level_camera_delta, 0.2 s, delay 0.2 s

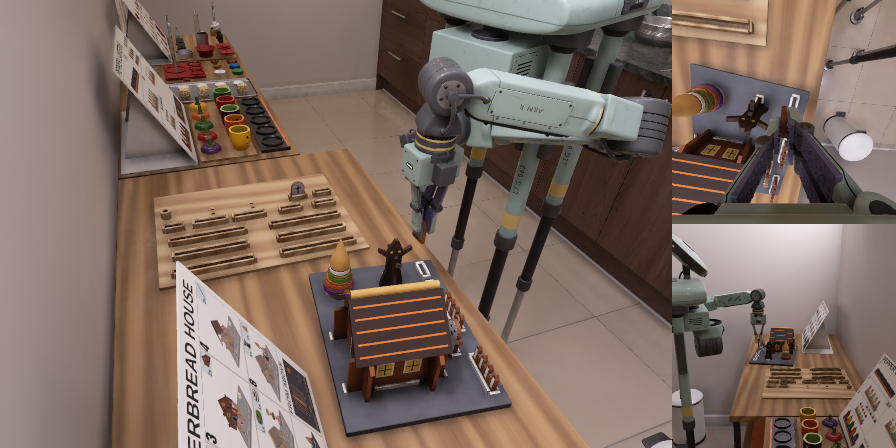R 168 480 679, 0 100 1, 91 0 42, 7. Base. Camera 618, 2 59 81, 100 -3 0

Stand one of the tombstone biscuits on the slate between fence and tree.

R520512469500526500501 B500500500
